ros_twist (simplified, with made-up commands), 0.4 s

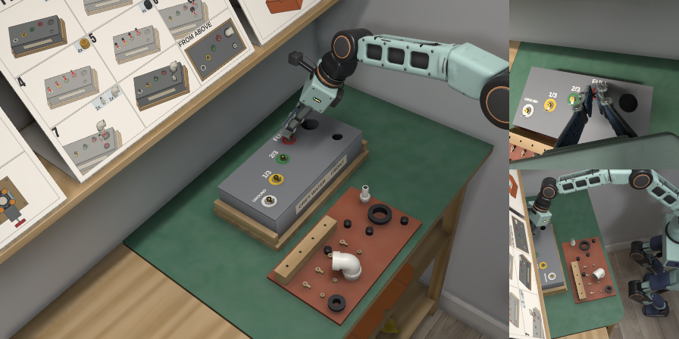R 749 198 939, 36 38 -85, 71 -70 0, 10. Base. Camera -160 704 1871, 64 -28 -71, -49 -87 -10

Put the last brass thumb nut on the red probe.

twist: {linear: {x: 0.012, y: 0.002, z: -0.020}, angular: {x: -0.02, y: -0.01, z: 0.02}}
gripper: {position: 0.000}
cmd_vel: {linear: {x: 0.000, y: 0.000}, angular: {z: 0.000}}
